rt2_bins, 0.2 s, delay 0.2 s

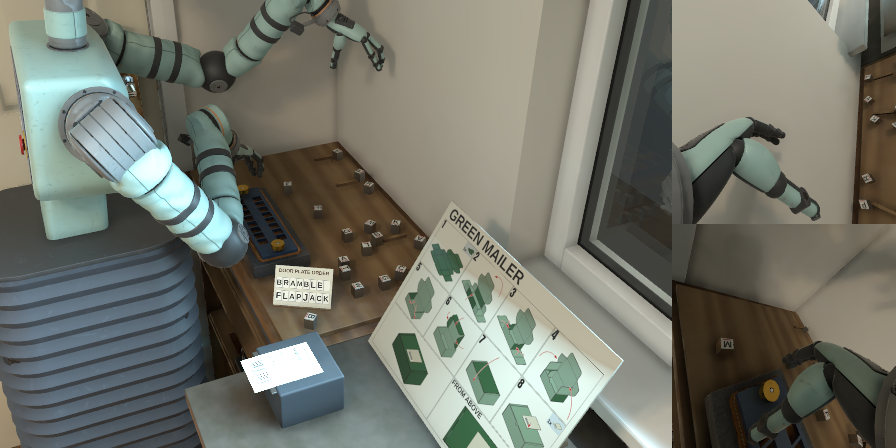R 342 125 84, 0 0 -100, 86 50 0, 81, tips 12 -10 103, 20 87 105, 6 90 105. L 597 77 335, 18 12 -98, -81 58 -7, 81, tips 12 10 103, 20 -89 104, 5 -89 105. Base. Camera -42 -1314 933, 33 77 -55, 92 -39 0

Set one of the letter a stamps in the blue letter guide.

0 134 113 127 128 128 160 72 128 137 129 128 121 128 128 120 128 128 128 128 128 128 128 0 128 128 128 128 128 128 128 128 128 128 128 128
